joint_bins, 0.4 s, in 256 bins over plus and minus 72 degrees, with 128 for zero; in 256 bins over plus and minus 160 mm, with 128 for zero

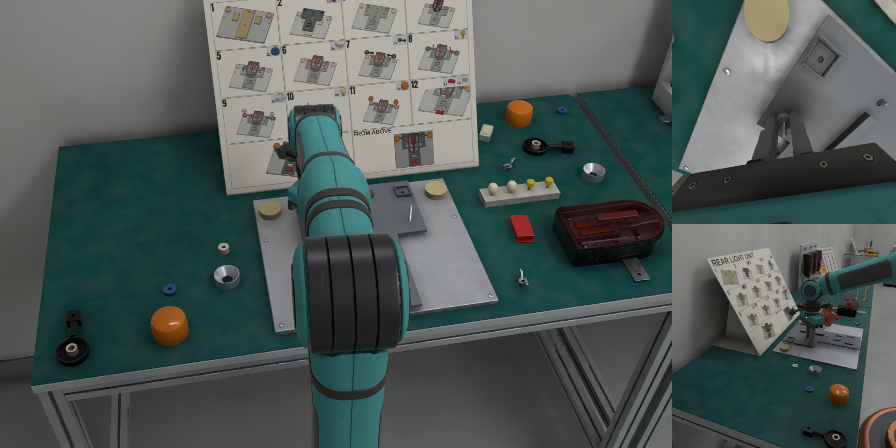R joints 8 -5 117 0 67 128, 578 -71 41, 0 0 -100, 70 -71 0, 18. Base. Camera -460 141 1035, 71 -17 -68, -23 -97 1

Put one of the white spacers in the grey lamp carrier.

128 128 128 128 128 128 74 128 128 128
